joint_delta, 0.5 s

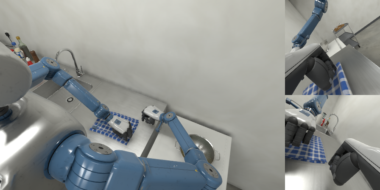R joints 40 49 -68 89 122 -36 -72, 661 -151 114, 2 40 -92, 33 86 39, 0, tips 30 62 114, 25 68 177, 9 62 106, -14 57 94, -31 55 85. L joints 69 29 -121 105 6 -1 51, 465 -105 83, -1 -34 -94, 0 94 -34, 0, tips 30 -62 114, 25 -67 177, 9 -62 105, -15 -58 94, -31 -55 85. Torso joints 637. Camera -10 -437 1149, 63 29 -72, 45 -89 3

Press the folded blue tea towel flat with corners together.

R649527294596201632996500t500501500i500500500m500500501r500500500l500500500 L499497501500500497500501t501500500i499496501m500500500r500500500l500500500
